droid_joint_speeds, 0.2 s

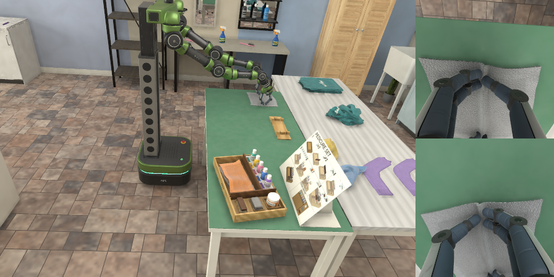R joints -10 51 37 -9 -50 -165, 791 -110 839, -3 0 -100, -100 3 3, 2, tips 0 -16 144, 12 4 145, -12 3 146. L joints -12 53 32 -9 -47 -165, 795 78 838, -1 0 -100, 100 -3 -1, 0, tips 0 3 143, 12 -13 144, -12 -11 146. Torso joints 586. Base. Camera 244 -2188 1866, 5 83 -56, 100 -2 7

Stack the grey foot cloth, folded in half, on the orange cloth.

[0.00, -0.01, 0.01, 0.00, -0.01, 0.00, 1.00, 0.000, 0.034, -0.021, 0.000, -0.029, -0.017, 0.000, -0.025, -0.021, 0.00, -0.01, 0.02, 0.00, -0.01, 0.00, 1.00, 0.000, 0.000, 0.000, 0.000, 0.000, 0.000, 0.000, 0.000, 0.000, 0.000, 0.000, 0.000, 0.00]
